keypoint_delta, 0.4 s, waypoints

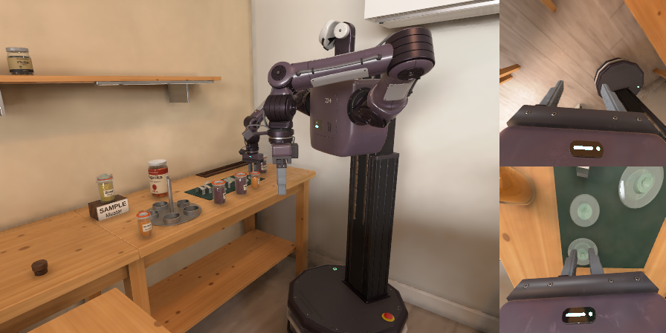R 5 465 1622, 0 100 0, -82 0 57, 21. L 78 261 797, 1 100 0, 5 0 100, 73. Base. Camera 494, -1 25 97, 100 3 0

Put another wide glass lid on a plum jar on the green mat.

R499477498492500505508500494 L500500500500500500500500500 B500500500
